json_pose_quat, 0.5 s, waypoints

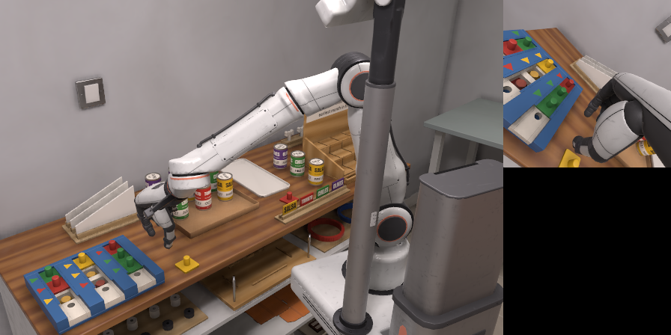R 351 491 105, 13 -8 -99, 91 39 9, 27, tips 21 32 177, 21 101 178, 9 62 105, -14 57 94, -30 56 84. Base. Camera -713 709 820, 82 -38 -44, -42 -91 0
{"arm": {"position": [0.351, 0.491, 0.105], "rotation": [0.077, 0.551, 0.831, 0.003], "gripper": 0.027, "thumb": [0.021, 0.032, 0.177], "index": [0.021, 0.101, 0.178], "middle": [0.009, 0.062, 0.105], "ring": [-0.014, 0.057, 0.094], "little": [-0.030, 0.056, 0.084]}, "base": [0.000, 0.000, 0.000]}

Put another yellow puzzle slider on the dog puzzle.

{"arm": {"position": [0.329, 0.427, 0.064], "rotation": [0.021, 0.572, 0.820, 0.030], "index": [0.021, 0.100, 0.178], "middle": [0.009, 0.062, 0.106], "little": [-0.030, 0.055, 0.084]}}
